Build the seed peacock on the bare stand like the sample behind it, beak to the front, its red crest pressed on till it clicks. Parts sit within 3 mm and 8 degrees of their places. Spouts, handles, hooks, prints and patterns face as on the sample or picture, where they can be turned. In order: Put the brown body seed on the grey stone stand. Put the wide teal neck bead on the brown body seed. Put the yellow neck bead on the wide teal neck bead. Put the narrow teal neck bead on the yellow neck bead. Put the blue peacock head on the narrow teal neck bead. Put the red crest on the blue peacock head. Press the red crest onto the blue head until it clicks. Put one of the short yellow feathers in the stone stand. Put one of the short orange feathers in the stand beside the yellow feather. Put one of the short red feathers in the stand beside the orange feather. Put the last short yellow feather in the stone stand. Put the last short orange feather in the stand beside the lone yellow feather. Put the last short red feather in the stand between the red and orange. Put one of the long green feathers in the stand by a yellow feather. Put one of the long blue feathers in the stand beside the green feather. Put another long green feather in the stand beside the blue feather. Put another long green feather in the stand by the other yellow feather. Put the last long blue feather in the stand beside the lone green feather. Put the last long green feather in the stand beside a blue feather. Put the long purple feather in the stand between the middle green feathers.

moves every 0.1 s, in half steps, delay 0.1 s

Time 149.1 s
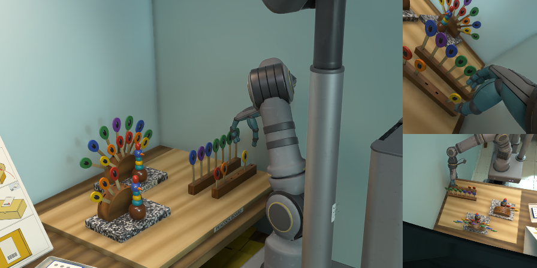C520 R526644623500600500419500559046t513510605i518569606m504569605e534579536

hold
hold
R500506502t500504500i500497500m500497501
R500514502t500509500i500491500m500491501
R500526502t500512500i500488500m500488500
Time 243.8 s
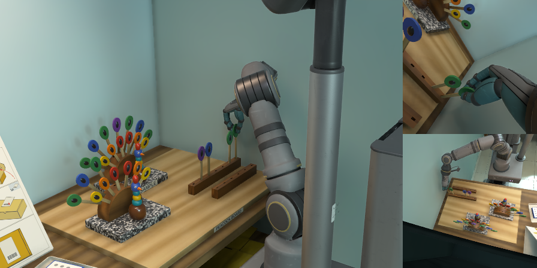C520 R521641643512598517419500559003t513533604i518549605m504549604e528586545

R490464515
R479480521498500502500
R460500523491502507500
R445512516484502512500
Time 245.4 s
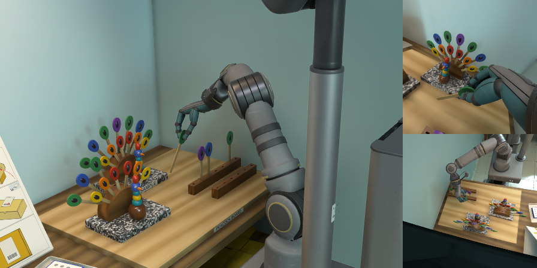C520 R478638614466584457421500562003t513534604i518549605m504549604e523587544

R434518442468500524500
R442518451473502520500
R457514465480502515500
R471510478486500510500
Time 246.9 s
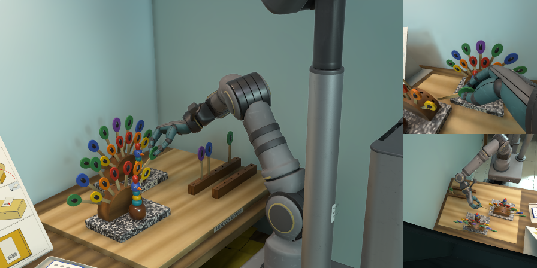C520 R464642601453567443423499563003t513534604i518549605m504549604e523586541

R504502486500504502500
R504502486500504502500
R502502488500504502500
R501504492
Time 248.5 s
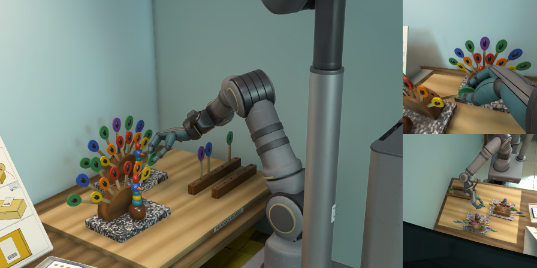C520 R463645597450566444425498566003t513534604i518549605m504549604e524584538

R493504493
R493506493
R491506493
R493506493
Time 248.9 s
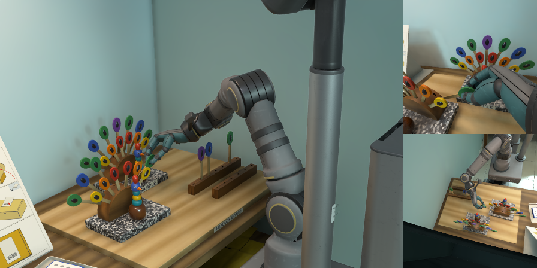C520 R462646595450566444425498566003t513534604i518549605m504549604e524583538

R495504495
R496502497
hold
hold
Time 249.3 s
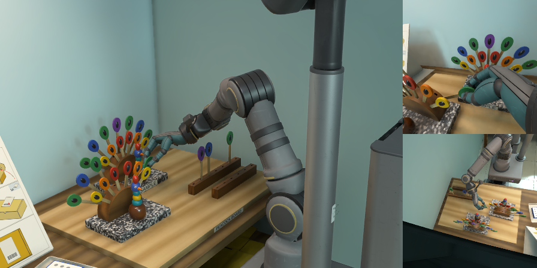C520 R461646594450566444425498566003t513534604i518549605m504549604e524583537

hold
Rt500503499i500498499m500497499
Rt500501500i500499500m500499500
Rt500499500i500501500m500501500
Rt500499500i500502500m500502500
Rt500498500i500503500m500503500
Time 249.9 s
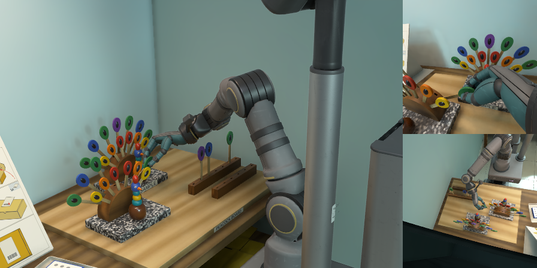C520 R461646594450566444425498566006t513532605i518550605m504550604e524583537

Rt500498500i500503500m500503500
Rt500490500i500508500m500509500
Rt500485500i500513500m500514501
Rt500481500i500516500m500516501
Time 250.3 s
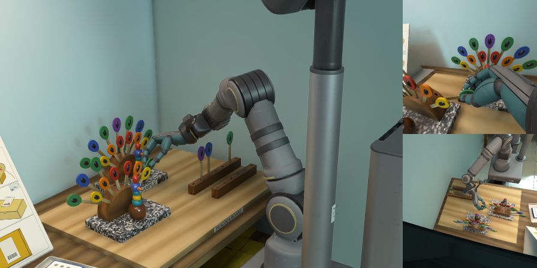C520 R461646594450566444425498566022t513524605i518558605m504559605e524583537

Ri500511501
Ri500506500m500504500
hold
hold
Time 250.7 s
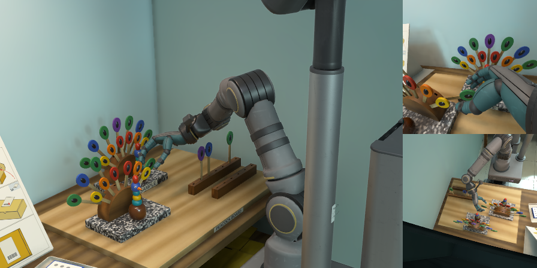C520 R461646594450566444425498566045t513511605i518569605m503569605e524583537

hold
hold
R502498502
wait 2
R502498502
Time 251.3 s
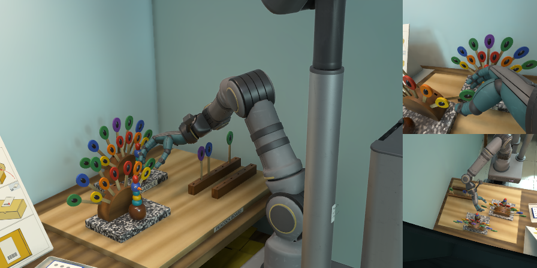C520 R461646594450566444425498566046t513510605i518569605m503569605e524583537

R505494507
R508488511
R514480518
R521472521502500500500
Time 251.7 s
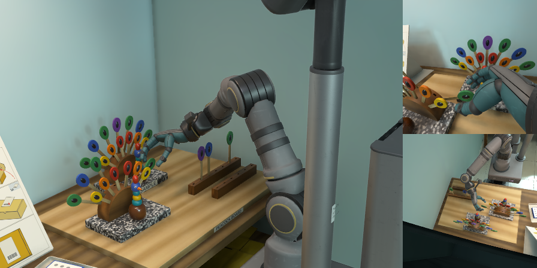C520 R463644597450566444425498566046t513510605i518569605m503569605e524583538

R529466522505500497500
R535464521511498492500
R542462516516498486500
R549464513523498481500
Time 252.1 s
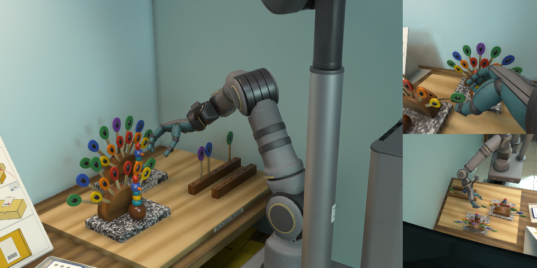C520 R470637600454573449424498565046t513510605i518569605m503569605e527582537

R555468512528496476500
R559474515532496472500
R558480518533496470500
R557486522535496471500
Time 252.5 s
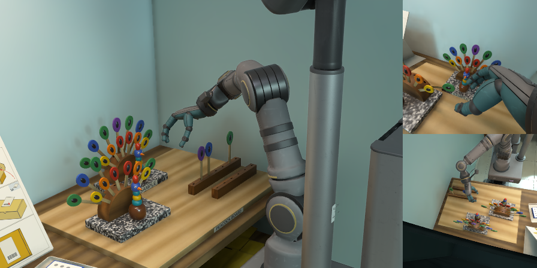C520 R481633603470588464422499563046t513510605i518569605m503569605e532578531

R557492526534496473500
R556496530534496473500
R556500534534496473500
R552504534532496472500
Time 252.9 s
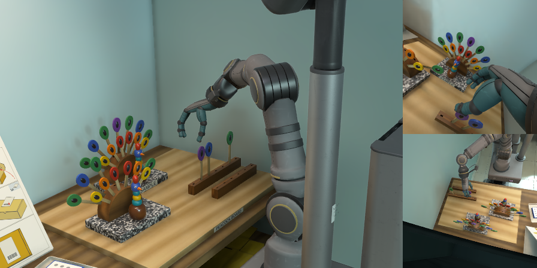C520 R491633609485597482421499561046t513510605i518569605m503569605e536577528

R544506531530496476500
R535506525525498481500
R526504518518498486500
R516502512509498491500
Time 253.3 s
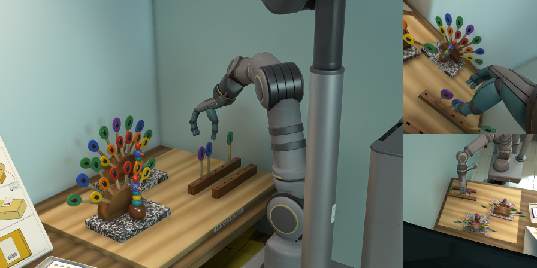C520 R499634614498600498419499559046t513510605i518569605m503569605e538576526

R507502507505500495500
hold
R500500500
hold
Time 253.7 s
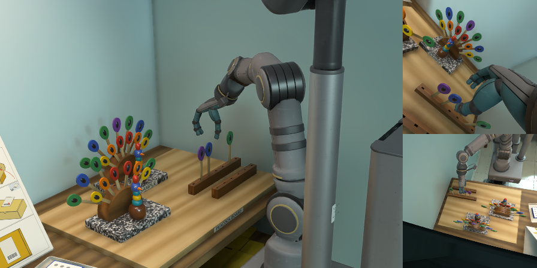C520 R500634615500600500419500559046t513510605i518569605m503569605e538576526

hold
R500506502t500506500i500495500m500495500
R500514500t500511500i500489500m500489500
R502526500t500512500i500488500m500488500
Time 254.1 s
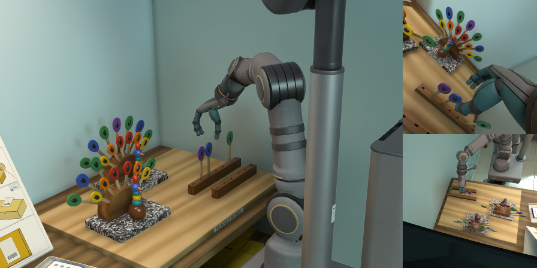C520 R500636615500600500419500559033t513517605i518562605m504562605e538576526

R502534500t500502500i500499500m500499500
R500540500t500506499i500497500m500499500
R500542502t500503500i500496500m500497500
R500534500t500502500i500497500m500497500
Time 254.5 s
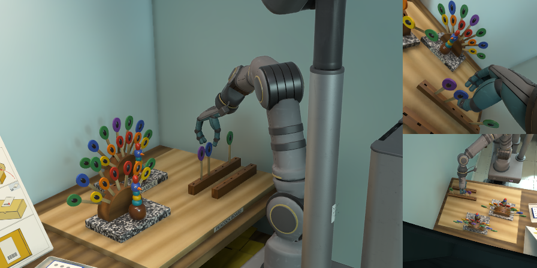C520 R500643615500600500419500559023t513522604i518557605m504558605e537576527

R500524502t501505499i500495499m500496499
R500512500t500501500i500499500m500499500
Rt500504499i500497499m500498499
Rt500499500i500500501m500499500
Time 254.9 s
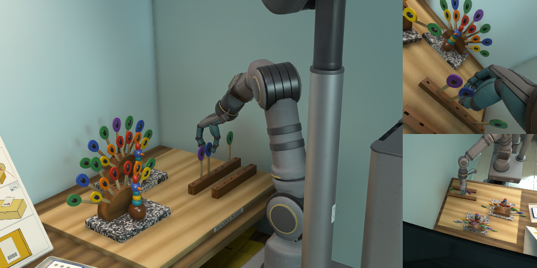C520 R500645615500600500419500559017t513525604i518554605m504555605e536577528

Rt500502500i500499500
Rt500498501i500502501m500501501
Rt500503500i500498500m500497500
Rt500504500i500497500m500496499
hold
Rt500504500i500496499m500496499
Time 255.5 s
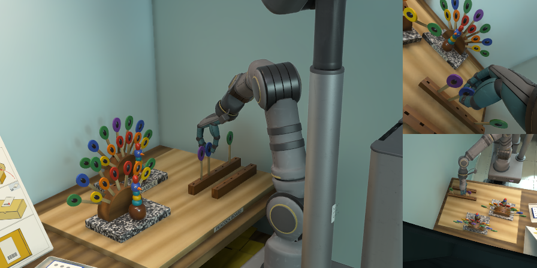C520 R500645615500600500419500559012t513528604i518552605m504552604e536577527

Rt500504500i500496499m500496499
Rt500505500i500496499m500496499
Rt501505499i500496499m500496499
Rt501506499m500496499
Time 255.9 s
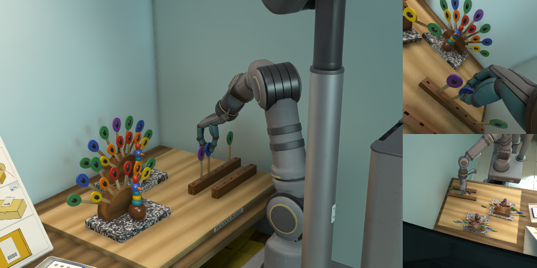C520 R500645615500600500419500559005t513531604i518549604m503548604e536577527

Rt501508498i500496499
Rt500508498
Rt500509497
Rt499509497
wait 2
R500494502
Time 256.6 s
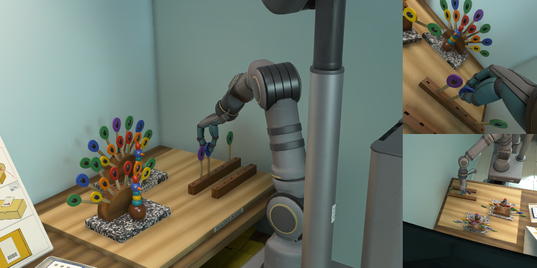C520 R500645615500600500419500559004t513533604i518549605m503549604e536577527

R500488502
R500476500
R498466500
R498456502
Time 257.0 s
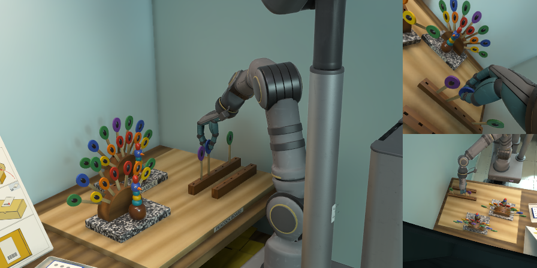C520 R500642615500600500419500559004t513533604i518549605m503549604e537576527

R497450506
R490450517498500502500
R480452529495500503500e466510523
R460454541491500505500
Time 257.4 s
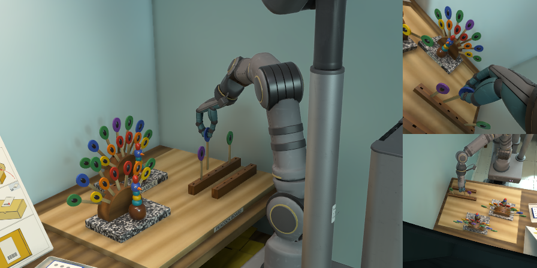C520 R499632617499600499419500559004t513533604i518549605m503549604e535577528

R439454542487500508500
R421454529480502515500
R410456509475502521500
R405458484473502522500
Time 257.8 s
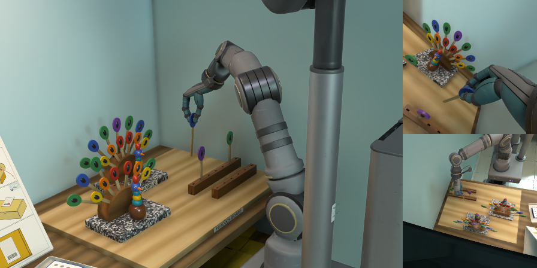C520 R485624622491599488420500560004t513533604i518549605m503549604e526583538

R404464464470502524500
R409474444468502524500
R415488433468502524500
R428506423468502524500
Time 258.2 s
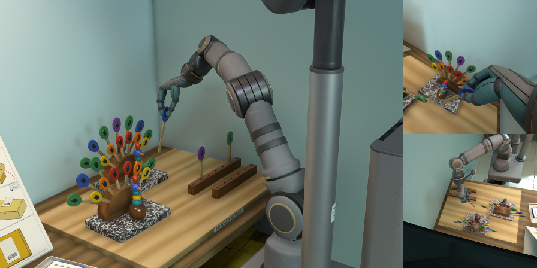C520 R468619613476592469421500561004t513533604i518549605m503549604e523584539

R441526419470502524500
R461542424473502522500
R475550436475502519500
R490544454482502514500
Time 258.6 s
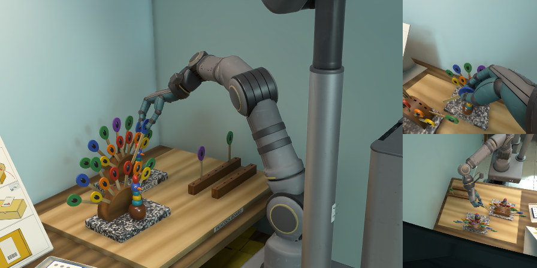C520 R458626597462580453422500562004t513533604i518549605m503549604e526581533

R496534471489500508500
R500518486
R501508496498500502500
hold
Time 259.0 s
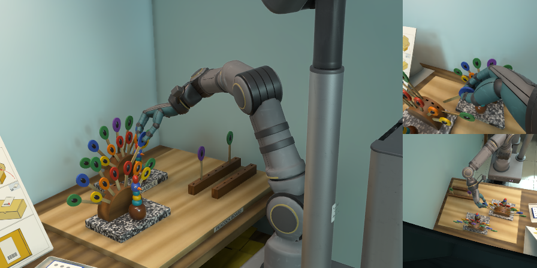C520 R458629594460577450422500562004t513533604i518549605m503549604e527580532

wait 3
R500500500
R500502498
R501504494498500498500
R501506492
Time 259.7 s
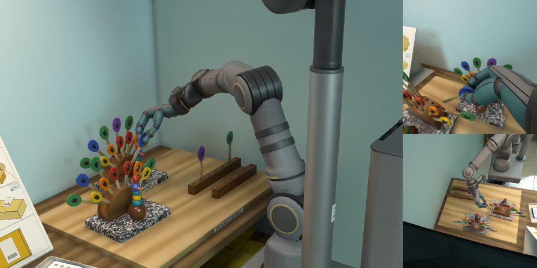C520 R458629594460577450422500562004t513533604i518549605m503549604e527580532

R501506490
R503506490
R503506490498500498500
R503506492
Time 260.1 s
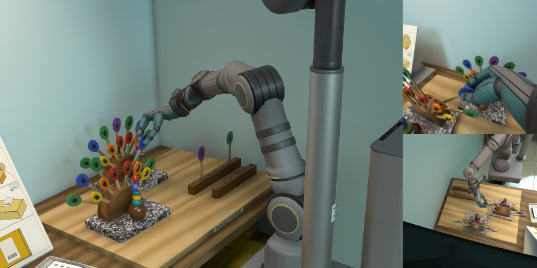C520 R459631592461577449422502562004t513533604i518549605m503549604e528579531

R501506492
R501506494
R499506496
hold
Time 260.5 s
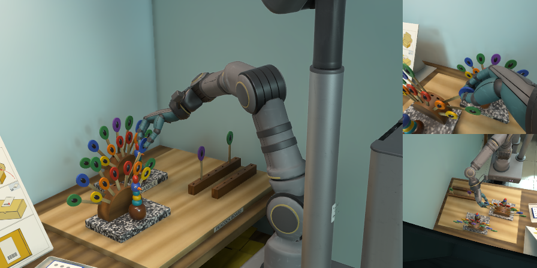C520 R459632591461577449422502562004t513533604i518549605m503549604e528579530

R496504499
hold
R498504500
R498504500
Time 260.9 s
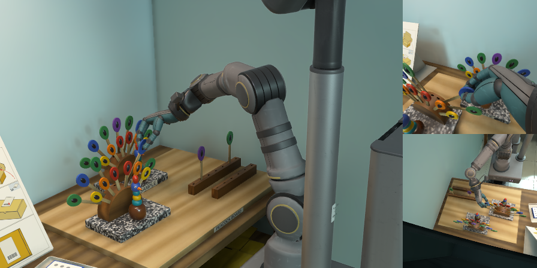C520 R458633590461577449422502562004t513533604i518549605m503549604e528579530

R498504500
R498504498
R498504498
R496504497
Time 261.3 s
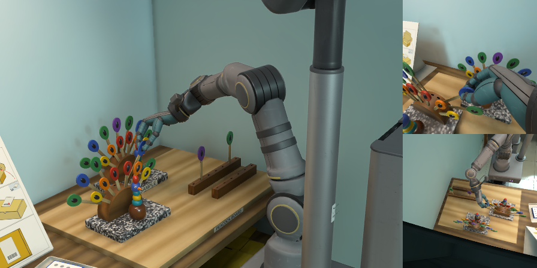C520 R458634590461577449422502562004t513533604i518549605m503549604e528579530

R494506497
R495508495
R495510495
R495510495
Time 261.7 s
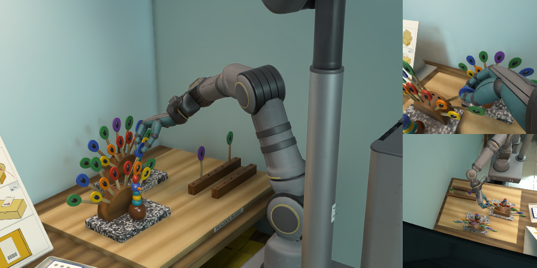C520 R457635589461577449422502562004t513533604i518549605m503549604e528579530

R493510495
R493508495
R495506495
R498504498
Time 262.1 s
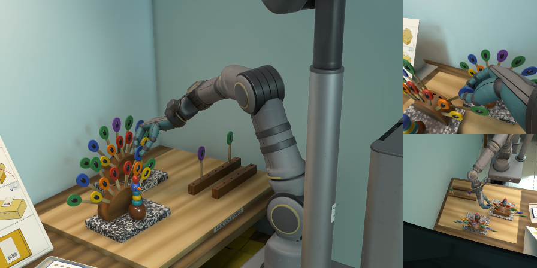C520 R456637588461577449422502562004t513533604i518549605m503549604e527579530

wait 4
Rt500504499i500498499m500498499
Rt500501500i500499500m500499500
R498502500t500499500i500501500m500501500
Rt500499500i500502500m500502500
Rt500498500i500503500m500503500
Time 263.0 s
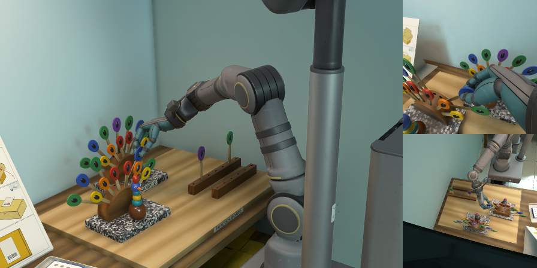C520 R456637588461577449422502562006t513531605i519549605m503549604e527579530

Rt500497500i500503500m500503500
Rt500491500i500508501m500508501
Rt500486500i500513501m500513501
Rt500482500i499517501m500517501
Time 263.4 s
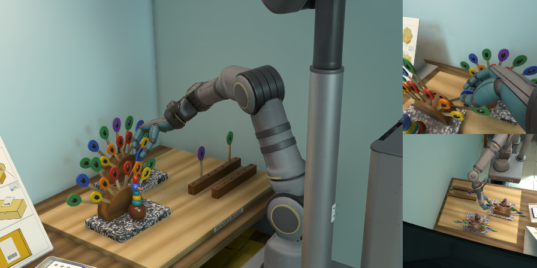C520 R455637588461577449422502562021t513524605i519557605m503557605e527579530

Ri499512500m500512500
Rm500506500
hold
hold
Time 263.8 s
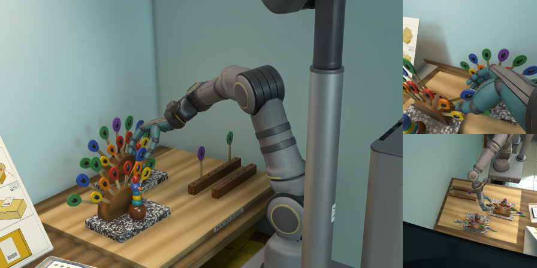C520 R455637588461577449422502562045t513511605i518569606m503569605e527579530

hold
R500498502
hold
R502496502
hold
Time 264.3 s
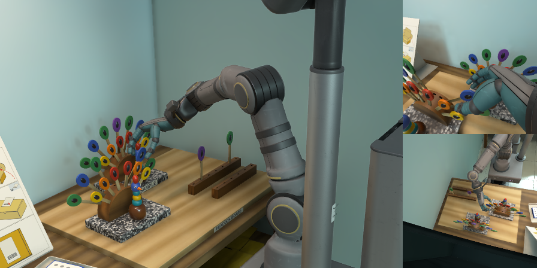C520 R455637588461577449422502562046t513510605i518569606m503569605e527579530

R503496505
R503494507
R507488509
R510478514
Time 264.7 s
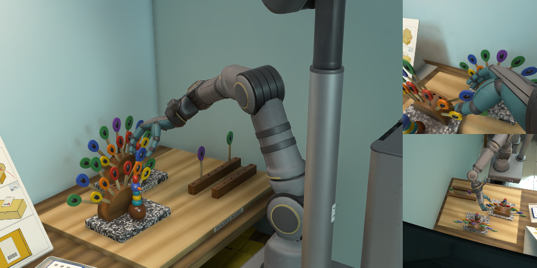C520 R456635589461577449422502562046t513510605i518569606m503569605e528579530

R517470523500500498500
R528468532503500496500
R542472543509500493500
R559482553514500490500e499504510
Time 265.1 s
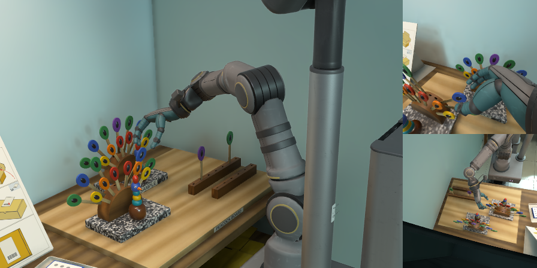C520 R461630594463579451422502562046t513510605i518569606m503569605e528579531

R572492561520498487500e496506514
R585502569525498483500
R592504574527498480500
R596508575527498478500
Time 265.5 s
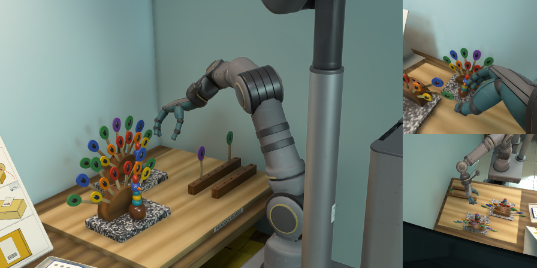C520 R476630607472588462421501562046t513510605i518569606m503569605e528580534

R596508575529496478500
R596510575529496480500
R596510575529498480500
R596510575529498480500
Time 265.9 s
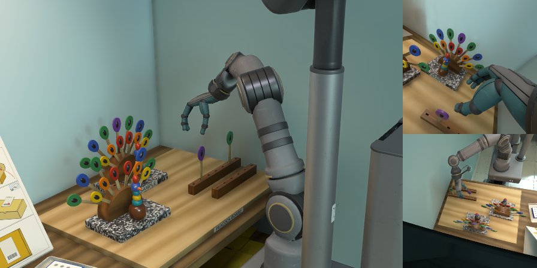C520 R495632621485597479420501560046t513510605i518569606m503569605e529582539

R593508572529498480500
R584508565527498482500
R569506554522498485500
R549506539516498488500
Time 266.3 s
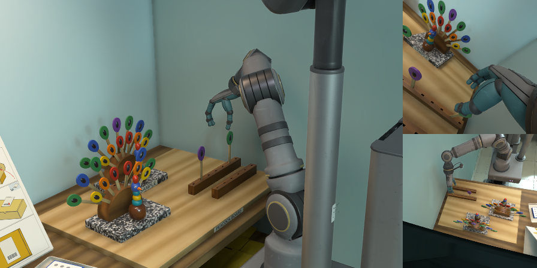C520 R513634634498600497419500559046t513510605i518569606m503569605e530584544

R531504525511498494500
hold
hold
hold
